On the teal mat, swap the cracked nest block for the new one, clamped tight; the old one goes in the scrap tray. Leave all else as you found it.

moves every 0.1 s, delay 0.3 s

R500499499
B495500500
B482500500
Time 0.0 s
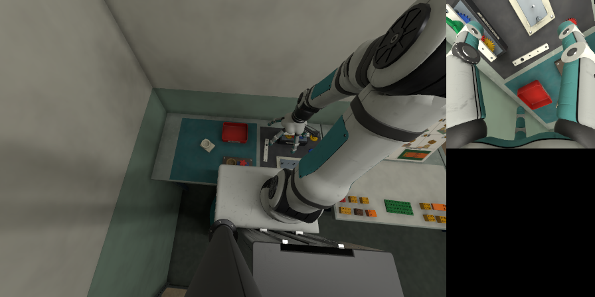C567 R576675341500600500400500506158t500410647i585472647m553573647r447573647l415472647e558526289

B467500500
R501498495 B455500501
B451500501
B454500500
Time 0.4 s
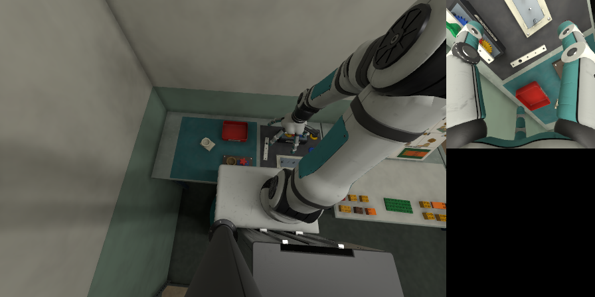C568 R575675339500600499400500506158t500410647i585472647m553573647r447573647l415472647e558526288

B465500500
B481500500
hold
hold
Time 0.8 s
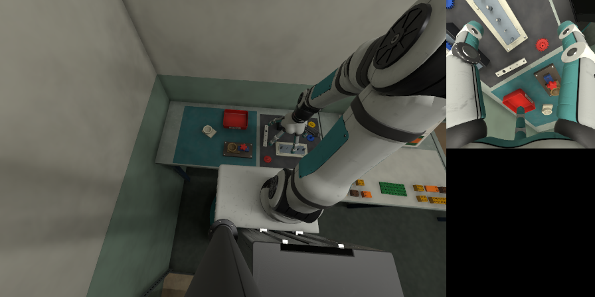C567 R576675341500600500400500506158t500410647i585472647m553573647r447573647l415472647e559526292

hold
hold
hold
hold
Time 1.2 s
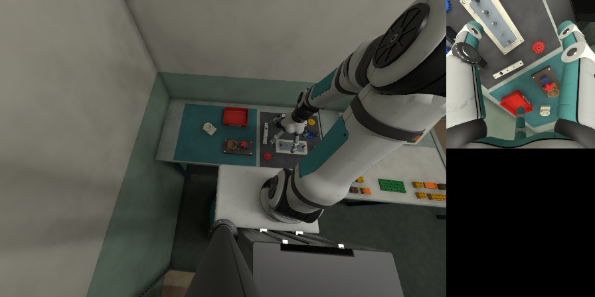C568 R576675341500600500400500506158t500410647i585472647m553573647r447573647l415472647e559527288

hold
hold
R491499500500515500500t500502500i498501500m499498500r501498500l502501500
R481499500500531500500t500505500i495502500m497496500r503496500l505502500
R476500500500538500500t500508500i492503500m495493500r505493500l508503500
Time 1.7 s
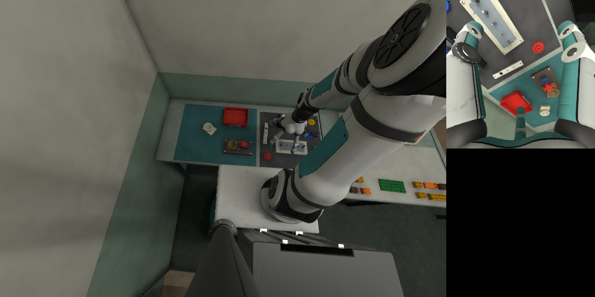C567 R576675341500600500400500506158t500410647i585472647m553573647r447573647l415472647e558526289

R475500501500540500500t500510500i491503500m494492500r506492500l509503500
R474500501500542501500t500510500i490503500m494492500r506492500l510503500
R474501500501542501500t500507500i490503500m494492500r506492500l510503500
R475503500501542500500t500506500i490503500m494491500r506491500l510503500
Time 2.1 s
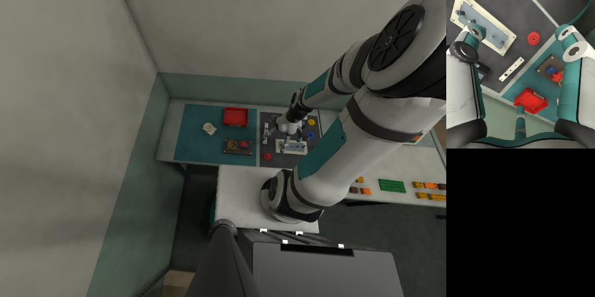C567 R567675341501600500413501549149t500417647i578475647m549567647r451567647l422475647e555526288

R476506501500542500500t500505500i490503500m494491500r506491500l510503500
R477509501500542501500t500506500i490503500m494491500r506491500l510503500
R478513501500543501500t500507500i490503500m493491500r507491500l510503500
R479515501500544501500t500508500i489504500m493491500r507491500l511504500
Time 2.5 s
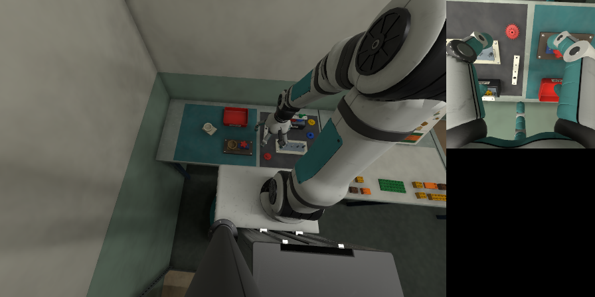C567 R557676341501600500452500587128t500426647i568478647m542558647r458558647l432478647e552526289

R480516500501544501500t500508500i489504500m493491500r507491500l511504500
R481517500501544500500t500509500i489504500m493491500r507491500l511504500
R481518500500544500500t500509500i489503500m493491500r507491500l511503500
R482519500500544501500t500509500i489503500m493491500r507491500l511503500
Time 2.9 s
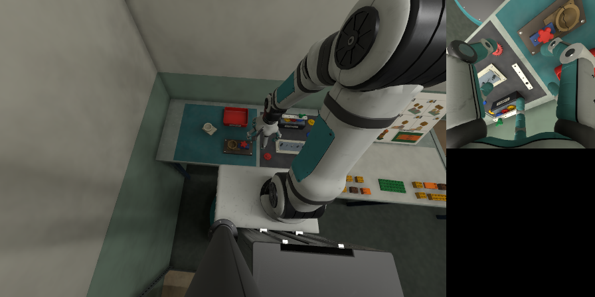C567 R547681342501600499514500599105t500435647i556482647m534547647r466547647l444482647e549528295

R482520500501545501500t500509500i489504500m493490500r507490500l511504500
R483521500501546500500t500510500i494502500m497495500r503495500l506502500
R483521500500546500500t500511500i494502500m497495500r503495500l506502500
R486519500500540501500t500511500m498497500r502497500
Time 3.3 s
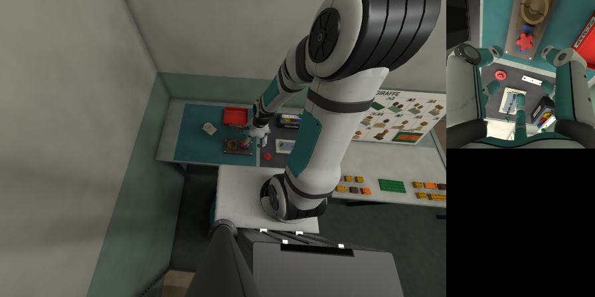C567 R539690342501600500573500569080t500446647i543486647m526536647r474536647l457486647e544533304

R490515499501532501500t500506500
R495508499501519501500t500506500
R498502499t500504498i495502498m497496498r503496498l505502498
R500500499500501500500t500503500i499500500m499500500r501500500l501500500
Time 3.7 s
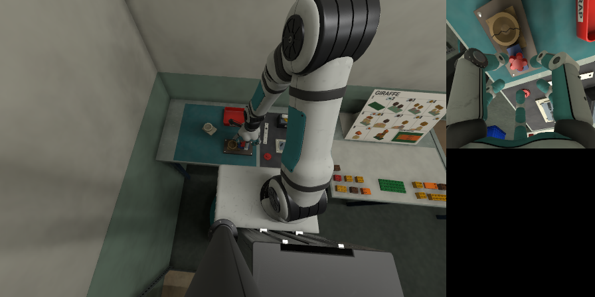C567 R531699342501600499600500510060t500459647i535489647m522530647r478530647l465489647e538539313

Rt500501500
hold
Ri501500500l499500500
hold
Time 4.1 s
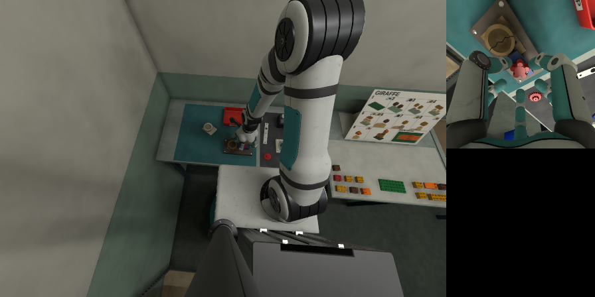C567 R529701342500600500600500493052t500465646i532490646m520527646r480527646l468490646e537541315

R501498498
R502498498
hold
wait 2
R500506499
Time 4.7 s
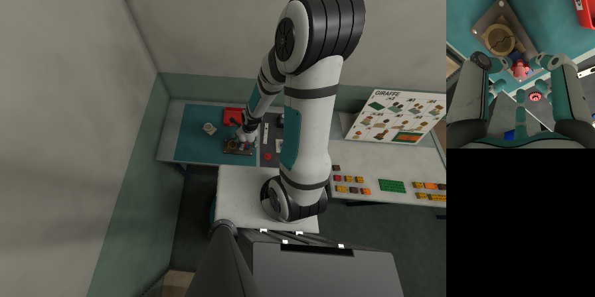C567 R530701342500600500600500493053t500465647i533489647m520528647r480528647l467489647e537541315

R499512499
R499515499
R500514499
R501510499
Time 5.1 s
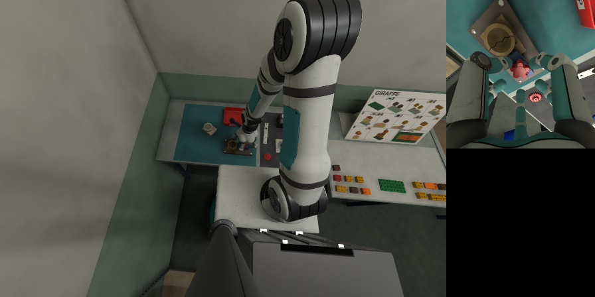C567 R530703342500600500600500493053t500465647i533489647m520528647r480528647l467489647e536541316

R501506499
hold
R500500499
hold
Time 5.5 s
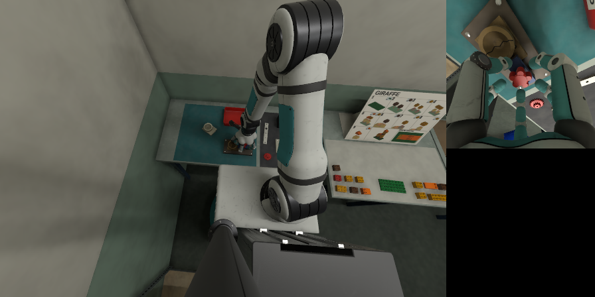C567 R529709342500600500600500493053t500465647i533489647m520528647r480528647l467489647e535546321

hold
Rt500502500i498500500m499498500r501498500l502501500
Rt500505500i495502500m497495500r503495500l505502500
Rt500508500i492503500m495492500r505492500l508503500
Rt500510500i490503500m494491500r506491500l510503500
Rt500511500i489503500m493490500r507490500l511503500
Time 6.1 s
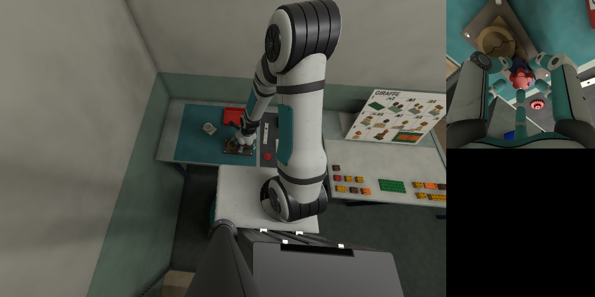C567 R529709342500600500600500493053t500465647i533489647m520528647r480528647l467489647e535547322

Rt500511500i488504500m493490500r507490500l512503500
Rt500505500i494502500m498497499r502497499l506502500
Rt500504497i493502496m494492495r506492495l507502496
Rt500514492i480507487m486481486r514481486l520507487
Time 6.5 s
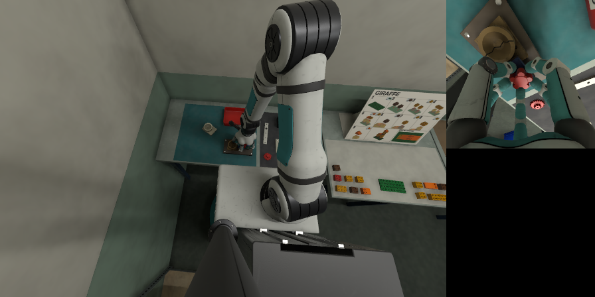C567 R529709342500600500600500493031t500476647i523492647m514519647r486519647l477493647e535547322

Rt500522486i470510478m480472477r520472477l530510478
R501499499500496500500t500525484i466511474m478469473r522470473l534511474
R501499499500478500500r522470473
R500498499500458500500
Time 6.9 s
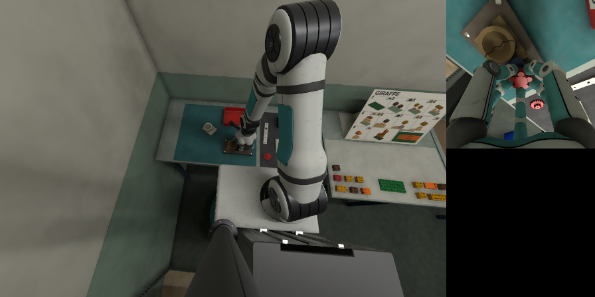C567 R529709342500600500600500493025t500480646i520494647m512517647r488517647l481494647e535547322

R500498499500449501500
R500498499500448501500
R500498499500446500500
R500498500500446500500
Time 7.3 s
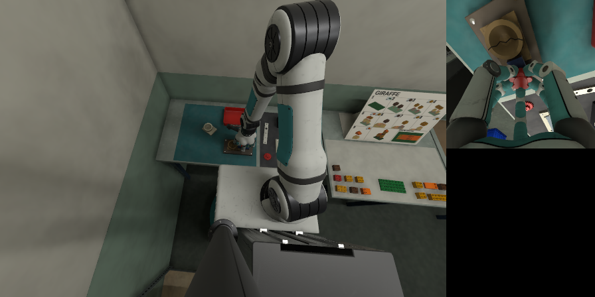C567 R529709342501600500594500534022t500481646i518495646m511516647r488516647l482494646e534547322

R500498500500447501500
R501498500500448501500
R500498500500448500500
R500498500500447500500
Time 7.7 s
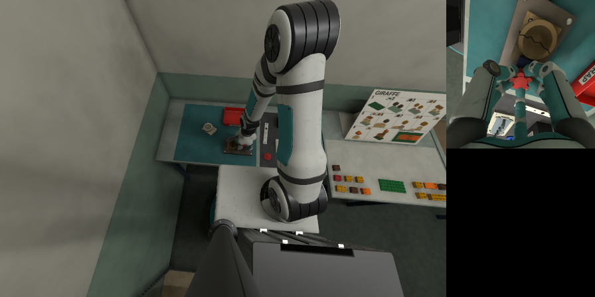C567 R529709342501600500550500587022t500481646i518495646m511516647r488516647l482494646e534547322

R500498500500447501500
R500498499500448501500
R500498500500447500500
R500498500500447500500
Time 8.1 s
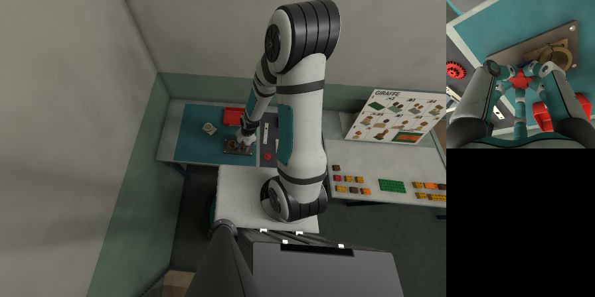C567 R529709342500600500473500596022t500481646i518494646m511516647r488515647l482494646e534547322

R500498500500447500500
R500498500500448500500i467510475m480471474r522472474l533512474
R500498500500448501500
R500498499500447501500
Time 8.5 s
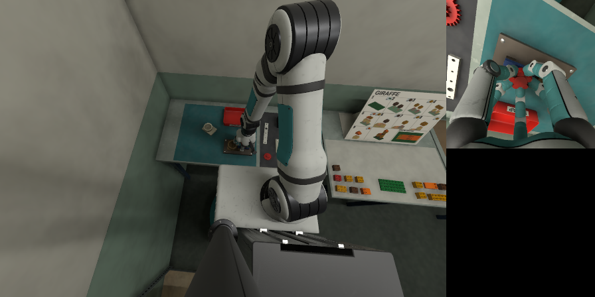C567 R529709342500600500408500539022t500481646i518494646m511515647r488515647l482494646e534547322

R500498499500446500500
R500498499500447500500
R500498499500447500500
R500498499500447500500
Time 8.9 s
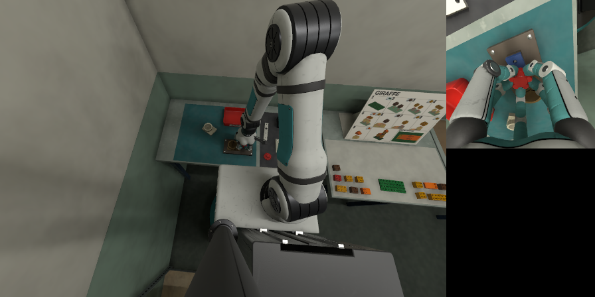C567 R529709342500600500404500472022t500481646i518494646m511515647r489515647l482494646e535547322

R500498499500447501500
R500498499500449501500
R500498499500464500500
R500498499500485500500
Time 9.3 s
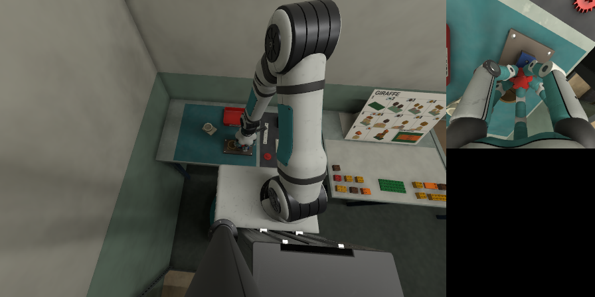C567 R529709342501600500454500411022t500481646i518494646m512515647r489516647l482494646e534547322

hold
Rt500524484i467510474r520471474l533510475
Rt500521487i471508479m482475479r518474479l529509480
Rt500509495i487504493m492488493r508488493l513504493
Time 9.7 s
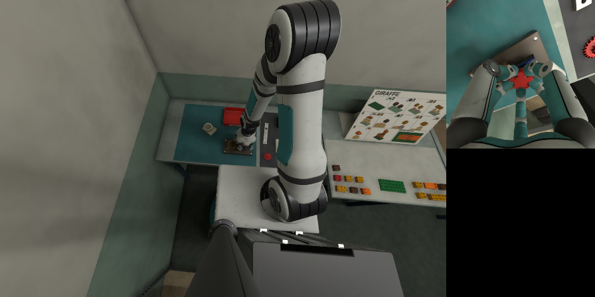C567 R529709342500600499503499400022t500481646i518494646m512515647r489516647l482494646e534547322

R500498499500500500500t500499500i500501500m500500501r501500500l500501500
R500499499500499500500i500501500m500501500r500501500l499500500
Ri500500499r500500499
Rt500500499m500500499r500500499l500500499
R501499499t500499499i501499499m500501499r499501499l499500499
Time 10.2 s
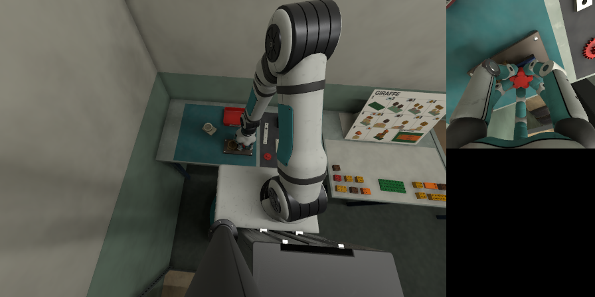C567 R529709342500600499505499400026t500479646i521493647m513517648r488517648l480493647e534547322

R501499499501502500500t500494499i505498499m503505498r496505499l494498499
R501499499501504500500t500489500i509497499m506509498r493509499l490497499
R501499499500519501500i508497500m506508499l491497500
R501499499500539501500t500496501m503505501r496504501
R501499499500550500500m501501501r499501501l498499501
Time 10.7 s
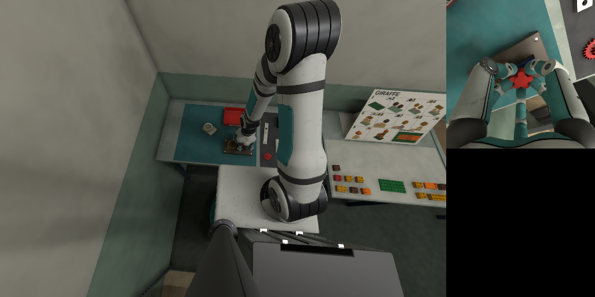C567 R529709342500600500504500400031t500477646i523493646m514519647r487519647l478493646e535547322

R500499499500552500500i500500501
R500499499500552500500
R501499499500552500500
R501499499500552500500
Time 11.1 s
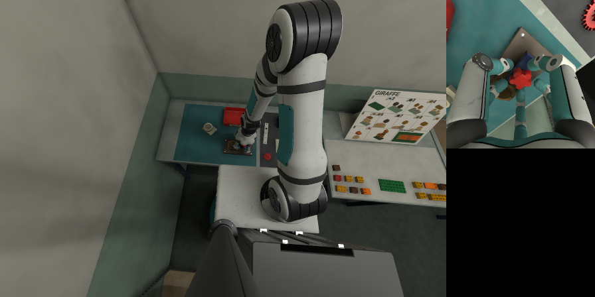C567 R529709342500600500456500410048t500468646i530490646m519526646r481526647l470490646e535547322

R501500499500552500500
R501500499500552500500
R501499499500552500500
R501499499500552500500
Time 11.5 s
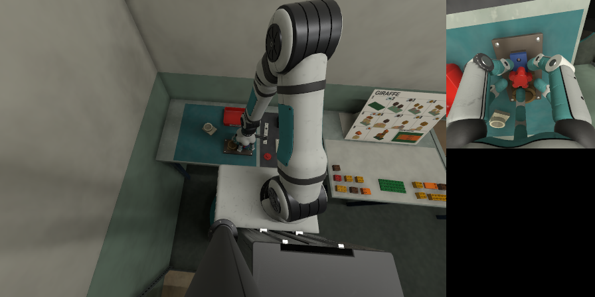C567 R529709342500600500405500468047t500469646i530490647m519526647r481526647l470490646e535547322

R501499499500552500500
R500499500500552500500
R500499500500552500500
R501499499500552500500
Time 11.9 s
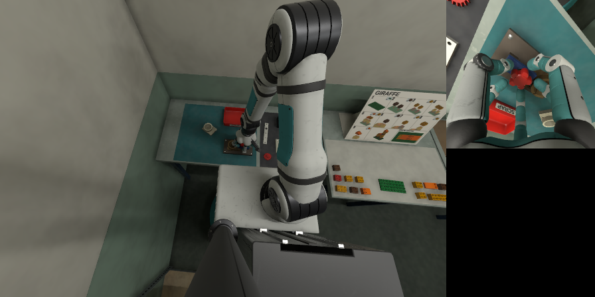C567 R529709342500600500410500544047t500469646i530490647m519526647r481526647l470490646e535547322

R501499499500552500500
R501499499500552500500
R501499499500552500500
R501500499501552500500
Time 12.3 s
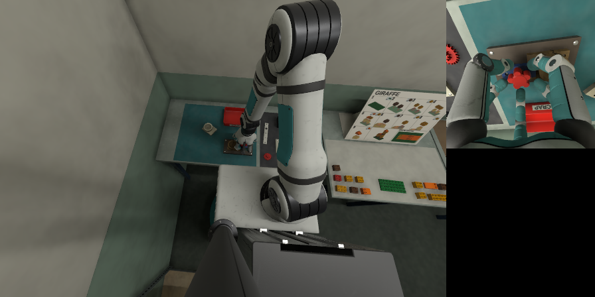C567 R529709342500600500468500595047t500469646i530490647m519526647r481526647l470490646e535547322

R501500499501552500500
R501499499500552500500
R501499499500552500500
R500499499500552500500
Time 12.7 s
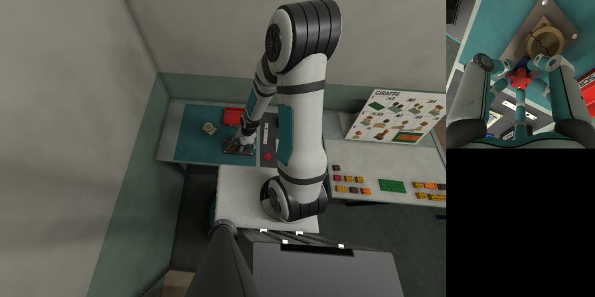C567 R529709342500600500544500590047t500469646i530490647m519526647r481526647l470490646e535547322

R500499499500552500500
R501499499501552500500
R501499499501552500500
R501499499500552500500
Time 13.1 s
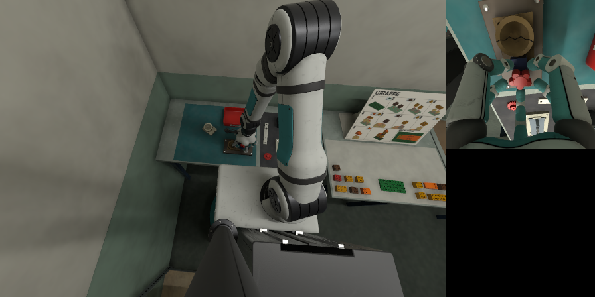C567 R529709342500600500595500532047t500469646i530490647m519526647r481526647l470490646e534547322

R501499499500552500500
R501499499500552500500
R501499499500542500500
R501499499501522500500
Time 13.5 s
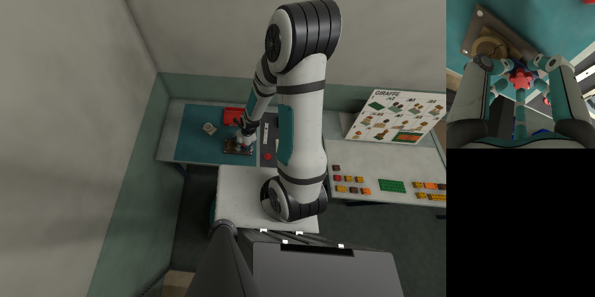C567 R529709342500600500589500455047t500469646i530490647m519526647r481526647l470490646e535547322

hold
R500500499500500500500
hold
hold
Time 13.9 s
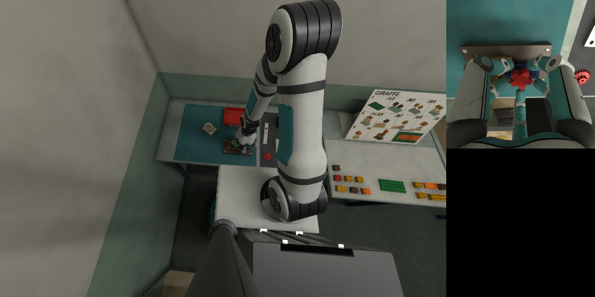C567 R529709342500600500550500413047t500469646i530490647m519526647r481526647l470490646e535547322

R501499499500497500500t500503500i496501500m498498500r502497500l503501500
R502499499500496500500t500505500i495502500m497496500r503495500l504501500
R501499500500497500500i494502500m497496500r503495500l504501500
R501499500500498500500t500505500i495502500m497496500r504495500l505502500
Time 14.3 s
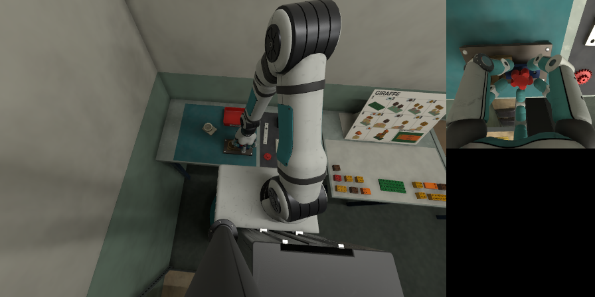C567 R529709342500600500549500413047t500469646i530490647m519526647r481526647l470490646e535547322

R501499499500498500500t500504500m497496500l504502500
R501499499500494501500t500501500i497501499m499499500r502498499l501500500
R501499499500476501500t500505497i490503495m495493496r506492495l507502496
R501500499500457500500t500510495i484505491m491488492r510487491l513504493
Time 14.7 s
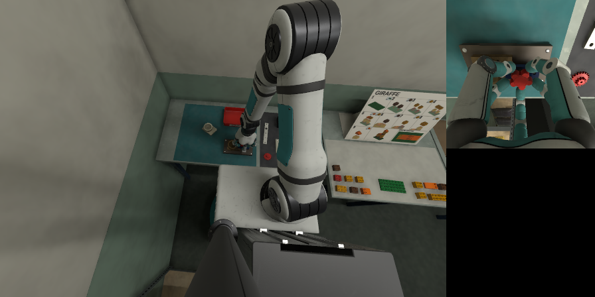C567 R529709342501600500554499416038t500474647i525492647m516522647r484522647l474491647e535547322

R500499499501449500500t500512494i481506490m490485491r512485490l516506491
R500498499500447500500r512485490
R501498499500447500500
R501498499500447501500
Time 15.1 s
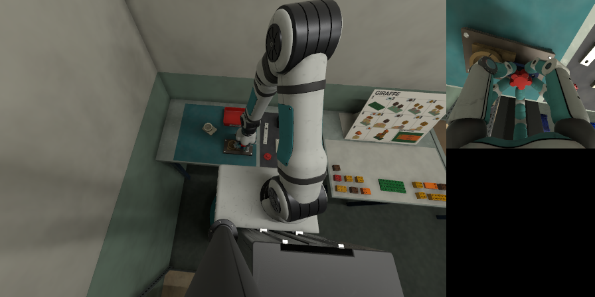C567 R529709342500600499579499439034t500475646i523492647m515521646r484520647l476492646e535547322

R501498499500447501500
R501498499500446500500
R501498499500447500500
R501498500500448500500
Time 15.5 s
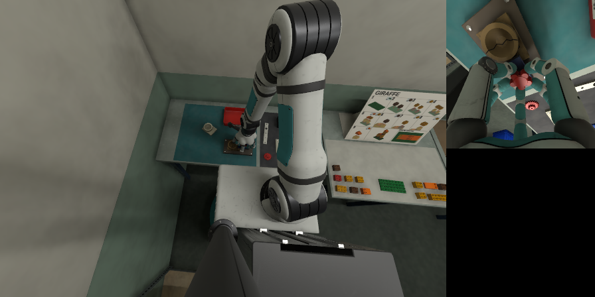C567 R529709342500600500599500513033t500476646i523492646m515520646r485520646l476492645e535547322

R501498500500449500500
R501498500500449500500
R501498500500449500500
R501498500500449500500
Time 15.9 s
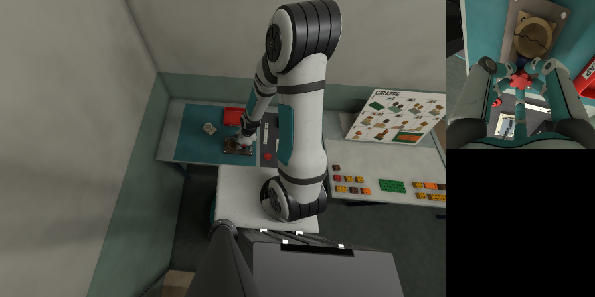C567 R529709342500600500559500581033t500475646i523492646m515520646r485520646l476492645e535547322

R501498500500449500500
R501498500500449500500
R501498500500449500500
R501498500500450501500
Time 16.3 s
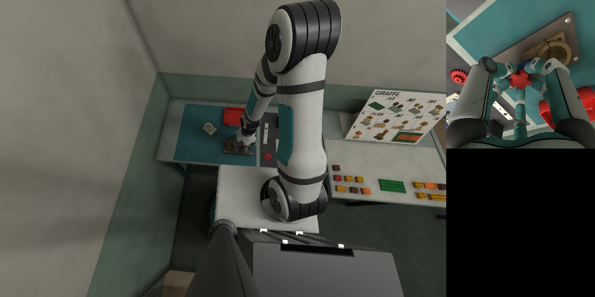C567 R529709342500600500487500599033t500475646i523492646m515520646r485520646l476492645e535547322

R501498500500450501500
R500498500501448500500
R500498500501448500500
R500498500500447500500
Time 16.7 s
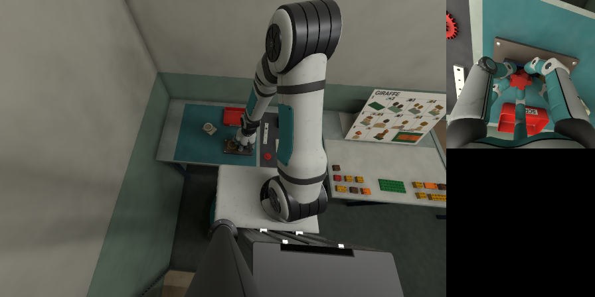C567 R529709342500600500422500563033t500475646i523492647m515520646r485520646l476492645e535547322

R500498500500447500500
R501498500500447500500
R501498500501447500500t500512494i482507490m489487492r511486492l515505493
R500498500501447501500
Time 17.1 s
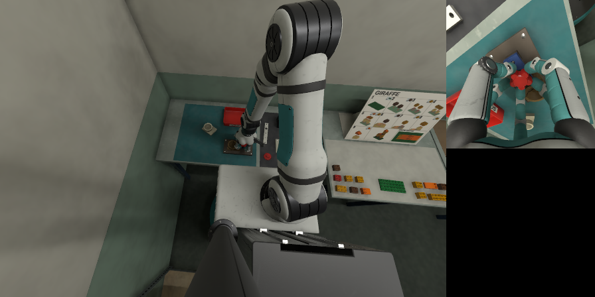C567 R529709342500600500401500490033t500475646i523492647m515520646r485520646l477492645e535547322

R500498500500446501500
R500498500500446500500
R500498499500449500500
R500498499500467500500
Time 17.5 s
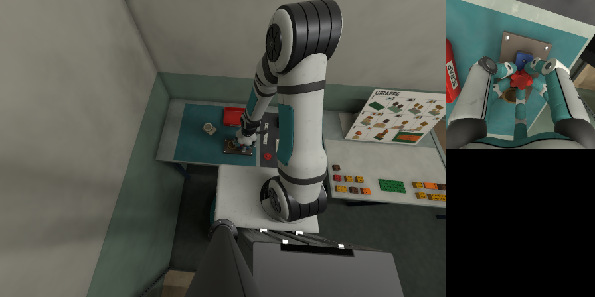C567 R529709342500600500437500422033t500476646i523492647m515520646r485520646l477492645e535547322

R500498499501487500500
hold
hold
R501498499500500500500t500509495i485505492m491489493r509488493l512503494
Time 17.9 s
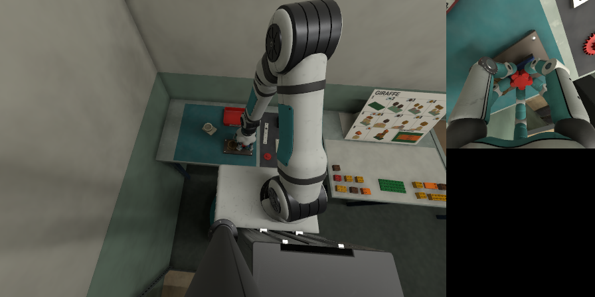C567 R529709342500600499501499400033t500476646i523492647m515520646r485520647l477492646e535547322

R500498499500499500500t500504499i494502498m497496498r503495498l505501498
Rt500499500i501500500m501500500r500501500l500501500
Rl499500500
R501499499500501501500m500501500r500501500
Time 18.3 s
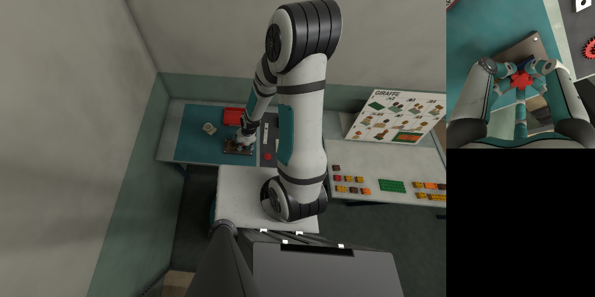C567 R529709342500600500504500400033t500476646i523492647m515520646r485520647l477492646e535547322

R501499499500505501500t500499500i500500499r499500500l499500500
R501499499500524500500t500497500i502499500m501502500r498502500l497499500
R501499499500543500500t500496499i504498499m502503499r497503499l496499499
R501500499500551500500t500497500l497499500
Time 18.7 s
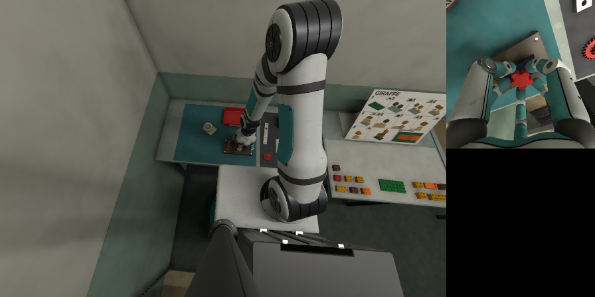C567 R529709342500600500504500400037t500474646i526492647m517522647r484522647l475492646e535546322

R501500499500553500500i503499500m501502500
R501499499500553500500t500498501l498499501
R501499499500552500500
R501499499500551500500
